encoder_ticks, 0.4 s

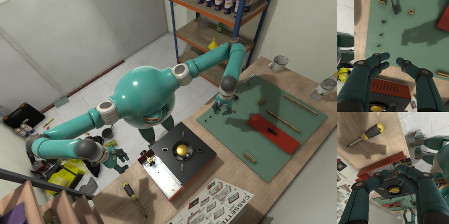R joints 127 106 -73 126 -53 89 63, 359 -262 201, 7 26 -96, -98 19 -2, 17, tips 0 -18 145, 12 17 147, -12 16 146. L joints 115 104 -72 130 -65 93 77, 353 306 125, -2 -1 -100, 92 40 -2, 13, tips 0 16 145, 12 -15 146, -12 -15 147. Torso joints 410. Base. Camera 719 -118 972, -53 18 -83, 49 86 -13
3491,3251,1223,3478,1448,3060,2770,17,0,-18,145,12,17,147,-12,16,146,3353,3232,1230,3533,1308,3104,2927,13,0,16,145,12,-15,146,-12,-15,147,410,0,0,2048

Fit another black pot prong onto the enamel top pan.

3493,3251,1224,3477,1448,3063,2771,18,0,-17,145,12,18,147,-12,17,146,3342,3445,1140,3566,1266,3068,2964,13,0,15,145,12,-15,146,-12,-15,147,409,0,0,2048
